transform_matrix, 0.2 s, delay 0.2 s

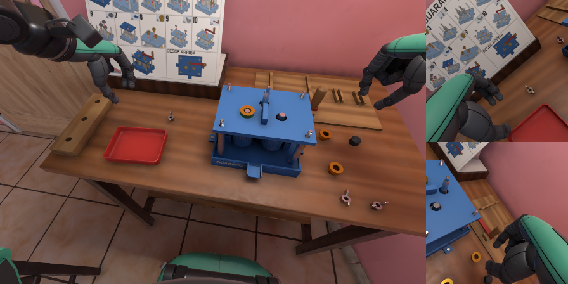R 447 -255 1025, 1 1 -100, 93 38 2, 12, tips 15 28 124, 15 66 126, 7 43 74, -10 40 66, -22 39 60. L 460 258 991, -1 -1 -100, -99 17 0, 39, tips 15 -19 125, 24 -74 125, 6 -74 126, -10 -40 66, -21 -39 60. Base. Head 6 46. Camera 141 9 1266, 58 8 -81, 11 -99 -2
right matrix: -0.379 0.925 0.013 0.447 0.925 0.379 0.009 -0.255 0.004 0.015 -1.000 1.025; gripper: 0.012; thumb: 0.015 0.028 0.124; index: 0.015 0.066 0.126; middle: 0.007 0.043 0.074; ring: -0.010 0.040 0.066; little: -0.022 0.039 0.060
left matrix: -0.166 -0.986 -0.005 0.460 -0.986 0.166 -0.005 0.258 0.006 0.004 -1.000 0.991; gripper: 0.039; thumb: 0.015 -0.019 0.125; index: 0.024 -0.074 0.125; middle: 0.006 -0.074 0.126; ring: -0.010 -0.040 0.066; little: -0.021 -0.039 0.060
base: 0.000 0.000 0.000
head: 0.111 0.804

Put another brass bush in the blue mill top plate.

right matrix: -0.379 0.925 0.013 0.447 0.925 0.379 0.009 -0.255 0.004 0.016 -1.000 1.025; index: 0.015 0.065 0.125; middle: 0.007 0.044 0.074; ring: -0.010 0.040 0.065; little: -0.021 0.039 0.060
left matrix: -0.166 -0.986 -0.005 0.460 -0.986 0.166 -0.005 0.258 0.005 0.004 -1.000 0.991; gripper: 0.040; thumb: 0.015 -0.020 0.125; ring: -0.010 -0.041 0.066
base: -0.014 0.020 -0.199
